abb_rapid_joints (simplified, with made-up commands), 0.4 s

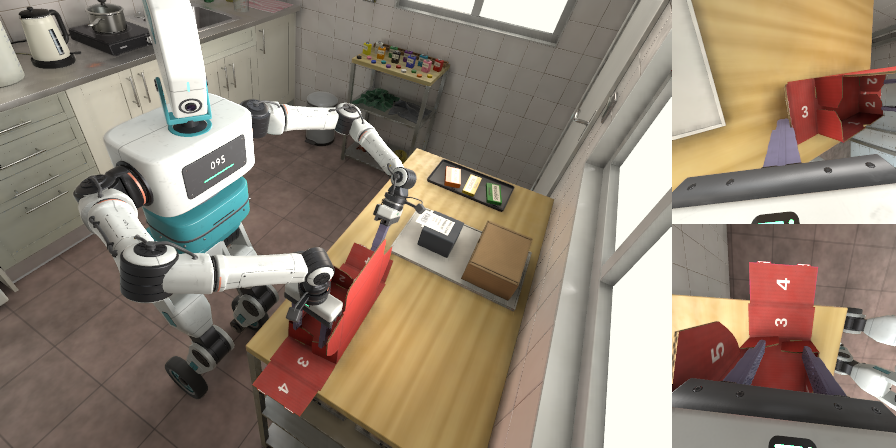R joints 103 21 -113 80 -73 75 -33, 517 -106 83, -1 0 -100, -100 4 1, 69. L joints 77 58 -88 83 -65 67 -161, 507 249 45, 3 -54 -84, 4 -84 54, 0. Torso joints 330. Base. Camera 782 -527 932, -34 64 -69, 84 54 8
T_ROB_R: MoveAbsJ [103.1,20.7,-112.8,80.3,-73.4,75.2,-32.9], v10, fine, tool0;
T_ROB_R: g_MoveTo 68.9;
T_ROB_L: MoveAbsJ [76.9,58.5,-87.8,83.2,-64.7,66.9,-160.9], v10, fine, tool0;
T_ROB_L: g_MoveTo 0.0;
Set_torso [329.8];
Set_base [0.0,0.0,0.0];

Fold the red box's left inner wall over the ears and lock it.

T_ROB_R: MoveAbsJ [102.0,20.7,-113.9,80.9,-74.8,73.3,-31.7], v20, fine, tool0;
T_ROB_R: g_MoveTo 68.3;
T_ROB_L: MoveAbsJ [74.6,56.0,-87.8,82.6,-64.6,63.6,-160.8], v80, fine, tool0;
T_ROB_L: g_MoveTo 0.4;
Set_torso [328.8];
